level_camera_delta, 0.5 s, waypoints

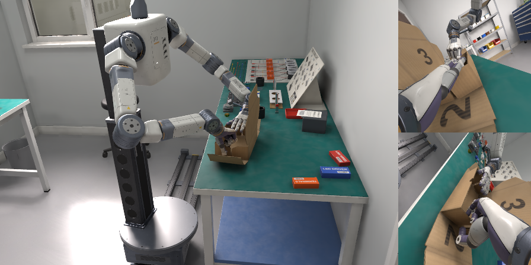R 86 728 1278, 30 95 -10, 34 -1 94, 17, tips 17 24 106, 17 70 108, 6 43 69, -10 41 61, -21 39 56. L 140 758 1483, -30 84 -45, 21 51 83, 30, tips 58 -103 74, 27 -144 97, 4 -153 102, -18 -145 97, -40 -123 85. Base. Camera 764, -2 44 90, 100 6 0

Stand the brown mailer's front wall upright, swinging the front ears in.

R497475501501500504501t500501500i500499500m499502513r500500503l501500504 L498509496501500500501t497501503i500501500m500500500r500500500l501500500 B500500500
